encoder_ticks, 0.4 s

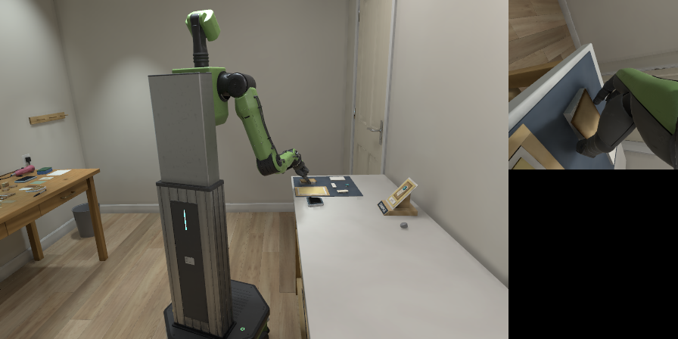R joints -6 20 95 -40 -27, 492 -340 20, 27 -56 -79, 91 42 1, 44, tips 15 6 124, 15 88 126, 6 43 74, -10 40 66. Torso joints 787. Base. Camera -1149 -761 561, 88 40 -27, 40 -92 -4
1983,2271,3125,1594,1741,44,15,6,124,15,88,126,6,43,74,-10,40,66,787,0,0,2048

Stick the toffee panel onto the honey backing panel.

1970,2270,3116,1646,1693,45,15,6,124,15,87,126,6,43,73,-10,40,66,787,0,0,2048
